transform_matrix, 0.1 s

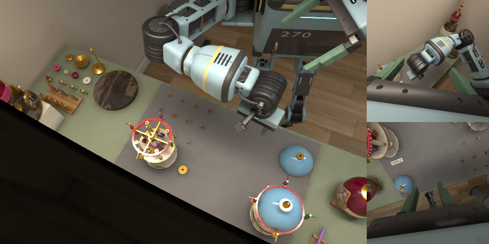R 441 -167 261, 0 0 -100, -42 -91 0, 46. L 396 -126 587, 26 -72 -64, -94 -34 -1, 110. Base. Camera 791 -258 1051, -39 -14 -91, -14 99 -9
right matrix: 0.906 -0.424 -0.003 0.441 -0.424 -0.906 -0.003 -0.167 -0.001 0.004 -1.000 0.261; gripper: 0.046
left matrix: 0.211 -0.942 0.262 0.396 -0.603 -0.337 -0.723 -0.126 0.769 -0.006 -0.639 0.587; gripper: 0.110
base: 0.000 0.000 0.000

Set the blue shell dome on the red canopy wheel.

right matrix: 0.917 -0.400 -0.002 0.446 -0.400 -0.916 -0.003 -0.119 -0.001 0.004 -1.000 0.224
left matrix: 0.211 -0.942 0.262 0.397 -0.602 -0.336 -0.724 -0.127 0.770 -0.005 -0.638 0.587
